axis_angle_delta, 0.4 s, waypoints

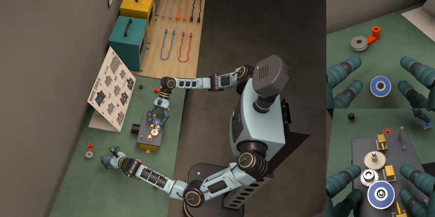R 496 -73 122, 13 75 -64, 98 -18 0, 49, tips 19 -33 131, 19 33 131, -19 34 131, -19 -34 131. L 708 154 68, 71 -41 -57, -50 -87 0, 49, tips 19 33 131, 19 -32 131, -19 -33 131, -19 32 131. Base. Camera 408 704 1349, 4 -58 -82, -99 -16 6

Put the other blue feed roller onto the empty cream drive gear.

right position: 0.0 -0.2 1.2; rotation: -0.58 0.18 0.80 2.5; gripper: 4.0; thumb: 0.0 0.5 -0.1; index: 0.0 -0.7 -0.1; middle: 0.0 -0.9 -0.1; ring: 0.0 0.9 -0.1
left position: 0.5 -0.3 -1.6; rotation: 0.40 0.87 0.30 1.7; thumb: 0.0 0.0 0.0; index: 0.0 0.0 0.0
base: 0.0 0.0 0.0
